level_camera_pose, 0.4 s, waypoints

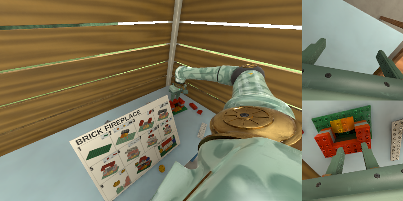R 173 467 576, -5 100 8, -87 0 -49, 37. L -382 300 -132, -1 100 0, -66 0 -75, 110. Base. Head -48 40. Camera 1309, 0 64 77, 100 0 0
R543617394495600508413500451037 L404575217499600500434500425110 B500500500 E500500

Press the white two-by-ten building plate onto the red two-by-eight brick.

R516620388499600501414500449042
